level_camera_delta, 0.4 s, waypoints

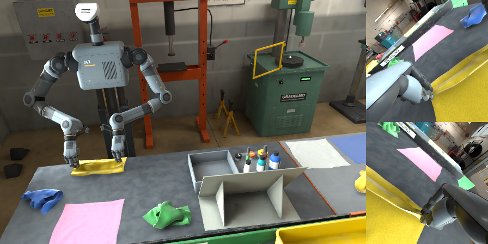R -613 907 1137, 0 100 -1, 12 -1 -99, 0, tips 16 34 124, 24 48 124, 6 51 125, -14 42 56. L -392 905 1172, 0 100 -1, -13 1 99, 0, tips 17 -36 125, 24 -50 125, 6 -48 125, -13 -42 57. Base. Camera 1782, -2 50 87, 100 4 0

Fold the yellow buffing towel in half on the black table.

R505479458500500500501t504531487i499486493m500487492r500500500 L505480459500500500500t504468486i499513494m500512493r500499500
